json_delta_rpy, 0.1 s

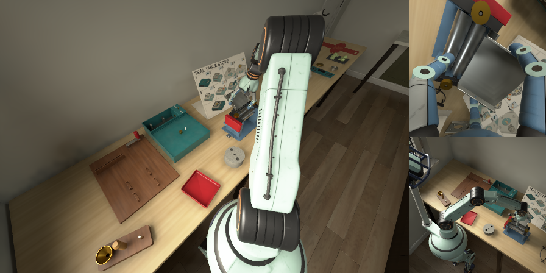R 379 -454 179, 17 1 -99, 99 -1 17, 113, tips 0 -54 151, 65 26 148, -65 26 148. Base. Camera 25 158 700, 46 -43 -78, -69 -73 0

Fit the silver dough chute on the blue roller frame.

{"arm": {"position": {"x": -0.3, "y": 0.3, "z": -1.8}, "grip": 0.69}}
